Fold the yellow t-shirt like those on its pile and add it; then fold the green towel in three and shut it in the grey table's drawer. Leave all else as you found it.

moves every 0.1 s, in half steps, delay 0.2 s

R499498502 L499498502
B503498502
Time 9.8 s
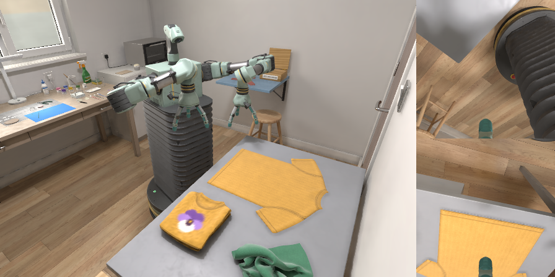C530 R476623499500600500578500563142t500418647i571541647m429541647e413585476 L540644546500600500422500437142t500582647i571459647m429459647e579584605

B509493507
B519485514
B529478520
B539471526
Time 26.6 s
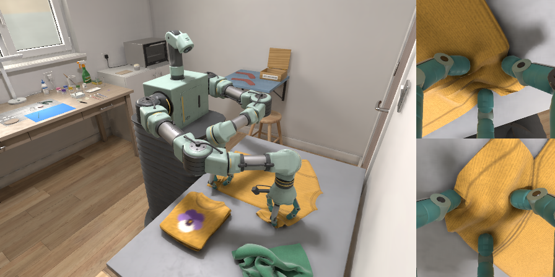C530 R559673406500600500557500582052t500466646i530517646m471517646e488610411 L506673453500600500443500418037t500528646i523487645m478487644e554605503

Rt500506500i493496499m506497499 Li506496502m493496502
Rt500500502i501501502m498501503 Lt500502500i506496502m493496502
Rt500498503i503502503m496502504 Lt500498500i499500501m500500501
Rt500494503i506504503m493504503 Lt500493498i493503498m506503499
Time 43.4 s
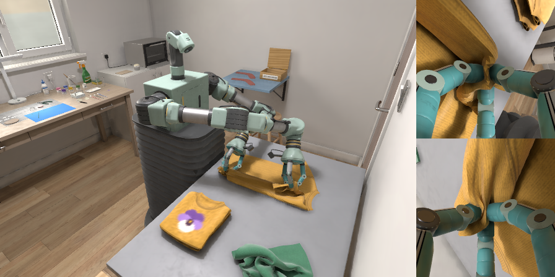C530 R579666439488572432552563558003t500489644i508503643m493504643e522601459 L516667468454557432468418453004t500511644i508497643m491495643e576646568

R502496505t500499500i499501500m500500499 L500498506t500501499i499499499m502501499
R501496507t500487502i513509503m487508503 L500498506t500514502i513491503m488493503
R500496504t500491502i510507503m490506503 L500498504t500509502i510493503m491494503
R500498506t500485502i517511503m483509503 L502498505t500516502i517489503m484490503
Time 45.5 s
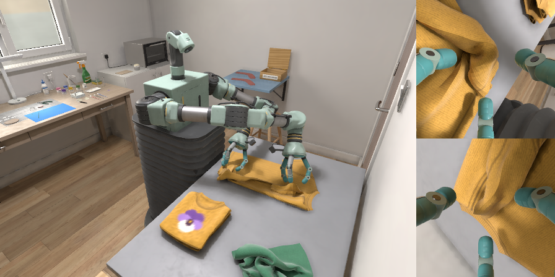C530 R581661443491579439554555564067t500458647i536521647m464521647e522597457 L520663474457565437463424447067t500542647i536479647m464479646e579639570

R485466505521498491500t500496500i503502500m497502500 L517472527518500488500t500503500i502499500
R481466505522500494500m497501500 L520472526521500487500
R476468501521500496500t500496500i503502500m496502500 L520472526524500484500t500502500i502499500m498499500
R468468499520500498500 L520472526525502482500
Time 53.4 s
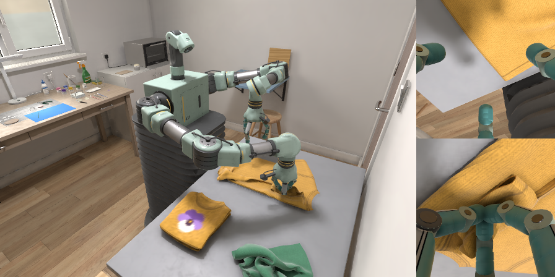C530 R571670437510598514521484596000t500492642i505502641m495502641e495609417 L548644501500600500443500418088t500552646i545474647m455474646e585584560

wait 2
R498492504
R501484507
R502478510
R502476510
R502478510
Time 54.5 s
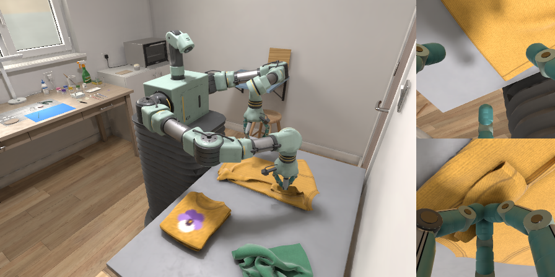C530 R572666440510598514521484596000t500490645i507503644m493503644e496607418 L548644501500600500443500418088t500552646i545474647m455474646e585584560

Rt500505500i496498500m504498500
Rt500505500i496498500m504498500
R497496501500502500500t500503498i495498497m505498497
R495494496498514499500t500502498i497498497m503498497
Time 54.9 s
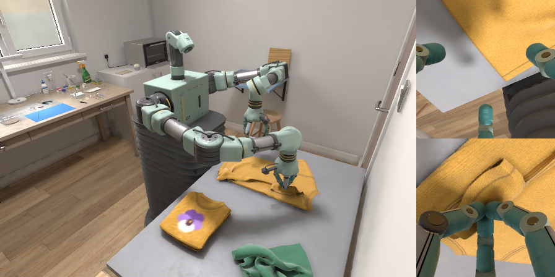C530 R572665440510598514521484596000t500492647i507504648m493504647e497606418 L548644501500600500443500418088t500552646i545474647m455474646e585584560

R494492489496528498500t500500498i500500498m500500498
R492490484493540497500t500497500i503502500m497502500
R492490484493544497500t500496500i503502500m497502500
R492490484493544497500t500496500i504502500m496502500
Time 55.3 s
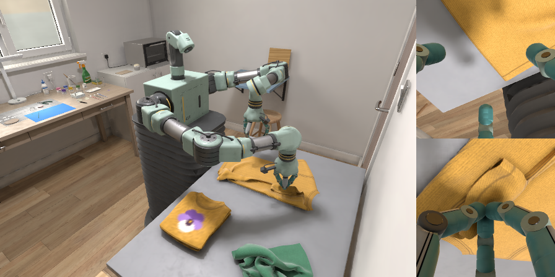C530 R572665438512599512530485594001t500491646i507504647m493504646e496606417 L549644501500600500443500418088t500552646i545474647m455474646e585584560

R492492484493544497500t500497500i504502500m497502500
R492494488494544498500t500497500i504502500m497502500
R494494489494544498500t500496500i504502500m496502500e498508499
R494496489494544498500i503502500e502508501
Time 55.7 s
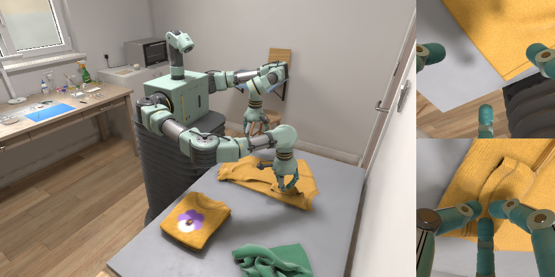C530 R571664435516599504553488584010t500487647i511506647m489506646e493606415 L548644501500600500443500418088t500552646i545474647m455474646e585584560

R495496491493544497500t500496500i503502500m496502500e503510503
R494496493493544497500
R495494496493544497500t500497500i503502500m497502500
R497498497492544499500t500498500
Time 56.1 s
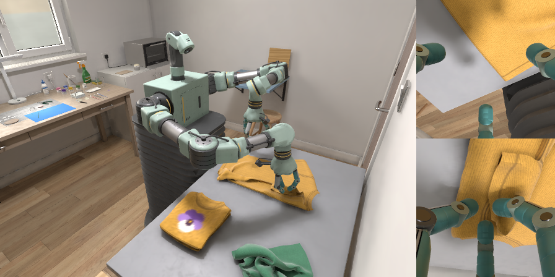C530 R570664433517598496573490567019t500482646i515509647m485509646e493607414 L548644501500600500443500418088t500552646i545474647m455474646e585584560

R496500498492542499500
R498498499494530498500
R497500501
R497506501500504500500
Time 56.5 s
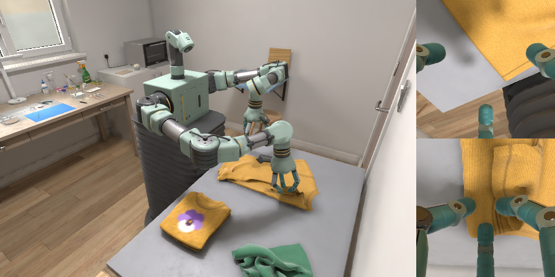C530 R570663432516598488588491547024t500480646i517510647m483510646e494607415 L548644501500600500443500418088t500552646i545474647m455474646e585584560

R497510501
R497516501
R499518502
R497522501
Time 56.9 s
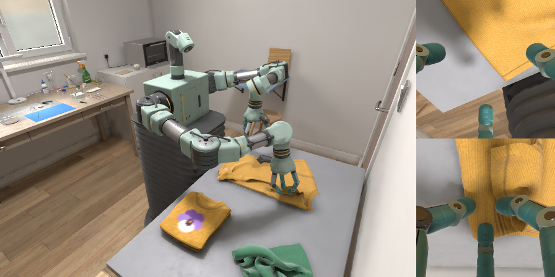C530 R570665432516598487590491543024t500480646i518510647m483510646e494608416 L548644501500600500443500418088t500552646i545474647m455474646e585584560

R498524499
R498526499
R498526499
R497518501
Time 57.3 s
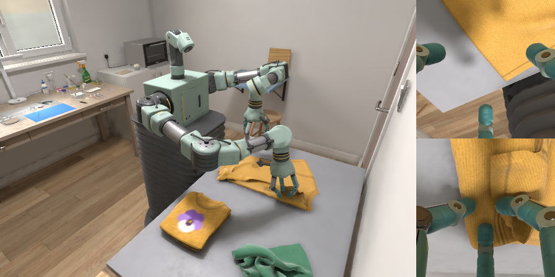C530 R570669432516598487590491544024t500480646i518510647m483510646e494610416 L548644501500600500443500418088t500552646i545474647m455474646e585584560

hold
hold
Ri502500501
Rt500499500
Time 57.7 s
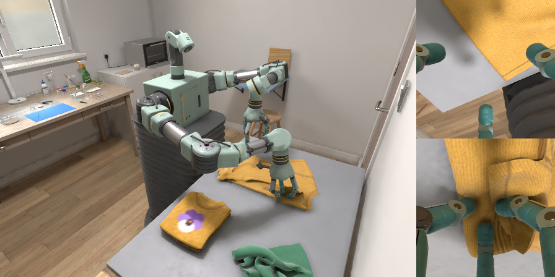C530 R570671432516598487590491544024t500480646i516510646m483510646e494613416 L548643501500600500443500418088t500552646i545474647m455474646e585584560

Rt500496500i505502501m497502500
R500502500
R502502501t500494500i508504502m496502500
R505502504t500494500i509504502
R505502504t500493501i511506503m496502500
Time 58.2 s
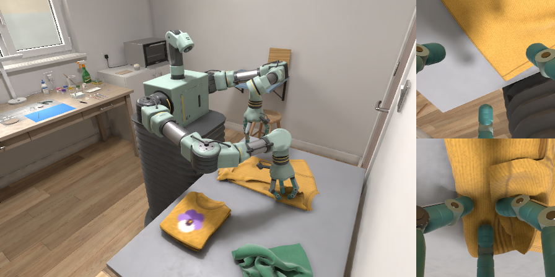C530 R570672432516598487590491543028t500477646i518510645m480511646e494613416 L548644501500600500443500418088t500552646i545474647m455474646e585584560

R506500507t500494501i512507503
R506500507t500493500i514509503m495503500
R506502507t500498500i514509503
R506502507t500498500i516510502m495503500
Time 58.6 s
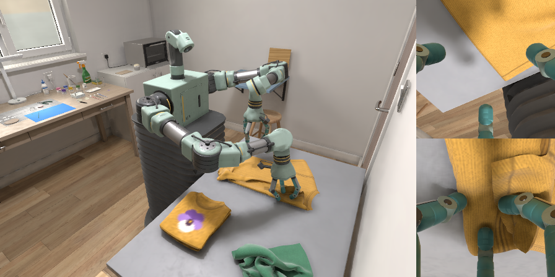C530 R571671432516598487590491543039t500469647i522512645m476513646e495613417 L548644501500600500443500418088t500552646i545474647m455474646e585584560

R506502507i515509502m497502500
R506502507t500497500i516510502m496503500
R504504506i514508502m497502500
R504504506t500496500i514508502m496502500
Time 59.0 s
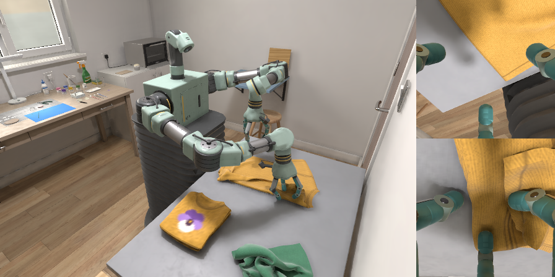C530 R573671433516598487590491543052t500466647i530518646m472516646e496612418 L548643501500600500443500418088t500552646i545474647m455474646e585584560

R504504506i513507502
R506504507t500495500i514507501m496502500
R506504507
R506504507t500496500i513506501m496503500
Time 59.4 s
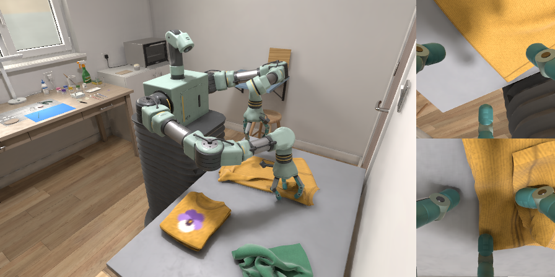C530 R574671434516598487590491543062t500462647i536522646m468519647e497612419 L548643501500600500443500418088t500552646i545474647m455474646e585584560

R506504507t500497500i512506501m496502500
R506504507t500495500i512506501m495503500
R504506506
R504506506t500495500i511506500m496502500
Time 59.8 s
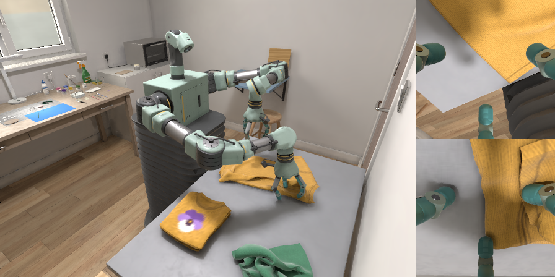C530 R575671434516598488590491543073t500457647i542524646m463521647e498612420 L548644501500600500443500418088t500552646i545474647m455474646e585584560

R504506506m497502500
R504506506
Ri507503501
R500506504i505502501
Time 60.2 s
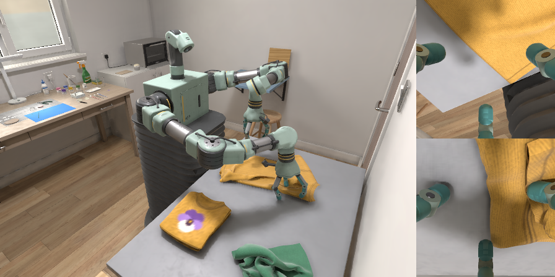C530 R576671435516598488590490543083t500452647i547527646m459524647e499612421 L548643501500600500443500418088t500552646i545474647m455474646e585584560

Ri504502501m499500500
Ri503501501
Ri502501501
R497506501i501501502
R495506496i500501502
R492506488
R491506481i499500501
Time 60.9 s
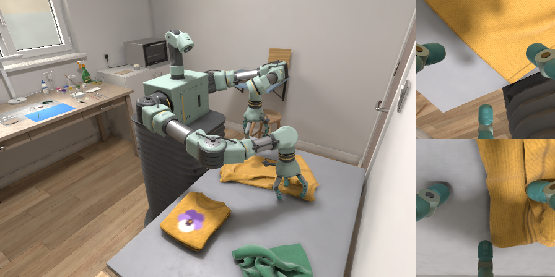C530 R577670435516598488589490544084t500452647i546526647m458524646e499612421 L548643501500600500443500418088t500552646i545474647m455474646e585584560

R490506478i498499500
R489506476i496496500
R489506476i495495500
R489506476i494494500
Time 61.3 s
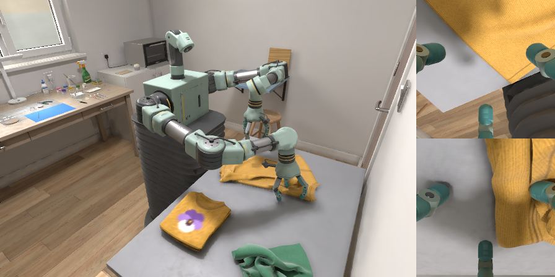C530 R576670433516598488589490544085t500452647i547529647m458524646e498612420 L548644501500600500443500418088t500552646i545474647m455474646e585584560

R488504478i494494500
R488504478i495493500
R488504478i496494500
R489504476i497494501
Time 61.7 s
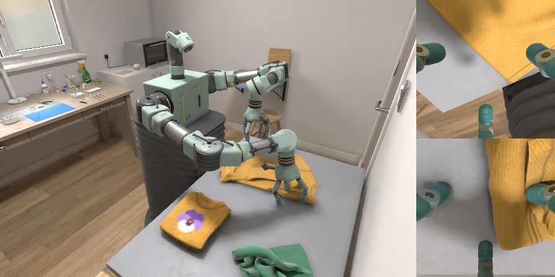C530 R574671429516598488590490543082t500452647i543527646m458524646e496612418 L548644501500600500443500418088t500552646i545474647m455474646e585584560

R488504478
R488502478
R488504478
R489504476i499496500
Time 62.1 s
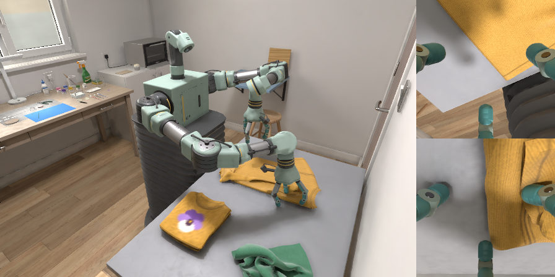C530 R573671425516598488590490543080t500452647i541524647m458524646e495612417 L548643501500600500443500418088t500552646i545474647m455474646e585584560

R489504476i500496500
R488504478
R488504478i501497500
Ri501498500
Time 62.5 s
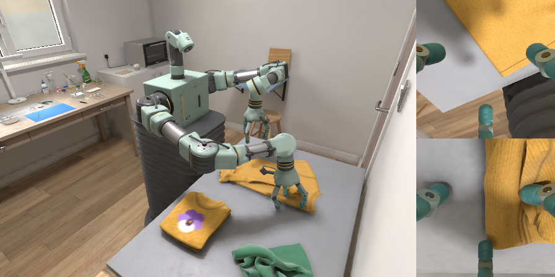C530 R572671422516598488590490543079t500452647i540523647m458524646e493612415 L548643501500600500443500418088t500552646i545474647m455474646e585584560

hold
hold
Ri500498501
hold
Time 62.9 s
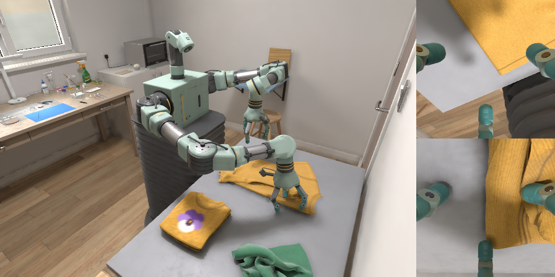C530 R571671420516598488590490543081t500452647i542524646m458524646e491612414 L548643501500600500443500418088t500552646i545474647m455474646e585584560

R496500498
R496492498
R496482498
R496474498
R497470501i500499500
R497472501i500501500
R498478504t500504500i495499500m504498500
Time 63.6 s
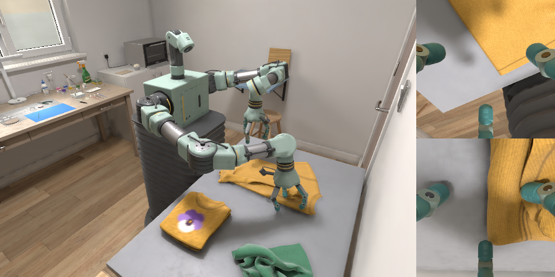C530 R571669419516598487590491543080t500452647i542522647m458524646e491610414 L549644501500600500443500418088t500552646i545474647m455474646e585584560

R500486506503500497500t500505500
R502494512506500496500t500509500i492497499m508496500
R503496519507498494500t500502500i498500499m501499500
R504498526507498494500t500507499i490495498m509495499
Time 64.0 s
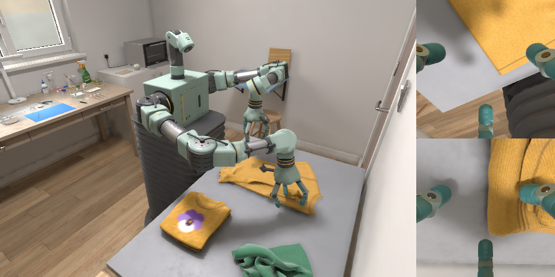C530 R571665419516598487590491543074t500455647i539522647m460523647e491608414 L548643501500600500443500418088t500552646i545474647m455474646e585584560

R507496531507498494500t500504500i497498500m503498500
R508496534509500495500t500512500i491495500m509495500
R507496529509500495500t500512500i491495501m510494500
R504498521509500495500t500512500i490494500m510494500
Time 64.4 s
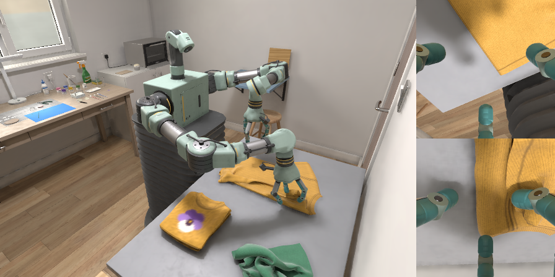C530 R572665423519598491589486544059t500462646i531518646m467519646e491610413 L548644501500600500443500418088t500552646i545474647m455474646e585584560

R502498512t500510500i490494500m510494500
R498498506503500497500t500505500i496497500m504498500
R497498501t500504500i496498500m504498500
R497502501t500503499i496498499m504498499
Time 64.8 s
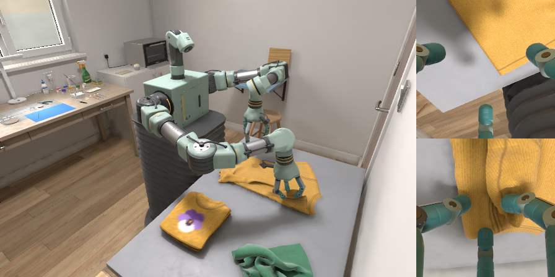C530 R573665427522597496588482543033t500476647i521512647m478513647e491611414 L548644501500600500443500418088t500552646i545474647m455474646e585584560

R497508501t500507497i491495496m509495496
R499512502t500501499i498499499m501499499
R499516502t500503499i496498498m504498498
R499522502t500497502i504502502m497502502
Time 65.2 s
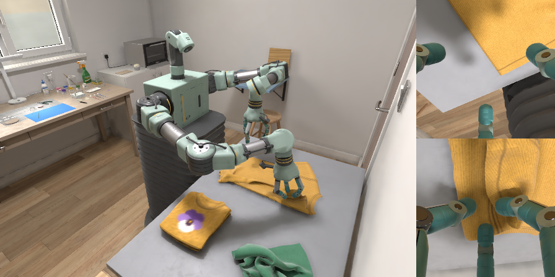C530 R573665427523597497588481543024t500481646i517510646m482510646e491612413 L548644501500600500443500418088t500552646i545474647m455474646e585584560

R497528501
R497530501
R497520501
hold
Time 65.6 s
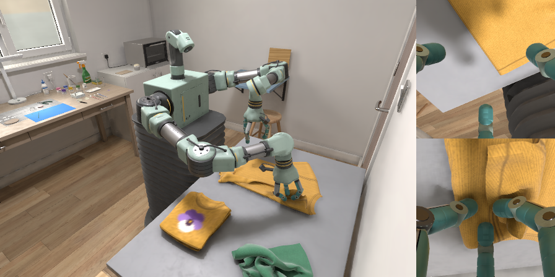C530 R573670427523597496588481543021t500481646i516509646m484510646e491615414 L548644501500600500443500418088t500552646i545474647m455474646e585584560

Rt500498501
Rt500497501
Rt500496501i501500501
Rt500493501i504502501m498501500
